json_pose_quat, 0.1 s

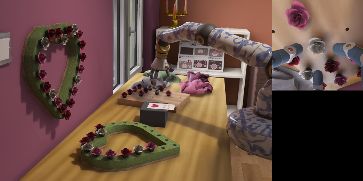R 572 -450 87, 11 -10 -99, 93 35 7, 55, tips 0 -35 146, 31 18 147, -30 18 147. Base. Camera 305 1253 529, 21 -94 -27, -97 -22 1
{"arm": {"position": [0.572, -0.450, 0.087], "rotation": [0.075, 0.570, 0.818, -0.009], "gripper": 0.055, "thumb": [0.000, -0.035, 0.146], "index": [0.031, 0.018, 0.147], "middle": [-0.030, 0.018, 0.147]}, "base": [0.000, 0.000, 0.000]}

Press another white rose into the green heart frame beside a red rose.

{"arm": {"position": [0.572, -0.450, 0.086], "rotation": [0.076, 0.570, 0.818, -0.011], "gripper": 0.052, "thumb": [0.000, -0.033, 0.146], "index": [0.029, 0.017, 0.147], "middle": [-0.028, 0.016, 0.147]}}
